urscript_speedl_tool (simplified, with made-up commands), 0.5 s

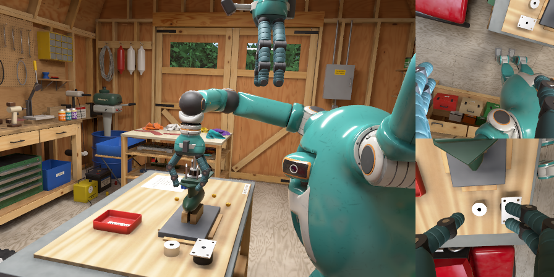R -45 284 847, -1 100 -2, 97 1 -23, 53, tips 0 -35 145, 12 34 147, -12 35 147. L 99 -19 542, 0 100 0, 4 0 100, 126, tips 0 75 145, 12 -74 147, -12 -74 147. Base. Camera 485, 1 17 99, 100 -5 0

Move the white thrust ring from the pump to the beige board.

right: speedl(in_tool([0.191, -0.003, -0.145, 0.01, 0.01, 0.00]), a=5)
right: rq_move(147)
right: set_thumb([0.000, 0.000, 0.000])
right: set_index([0.000, 0.000, 0.000])
right: set_middle([0.000, 0.000, 0.000])
left: speedl(in_tool([0.000, 0.000, 0.000, 0.00, 0.00, 0.00]), a=5)
left: rq_move(0)
left: set_thumb([0.000, 0.000, 0.000])
left: set_index([0.000, 0.000, 0.000])
left: set_middle([0.000, 0.000, 0.000])
set_base([0.000, 0.000, 0.000])
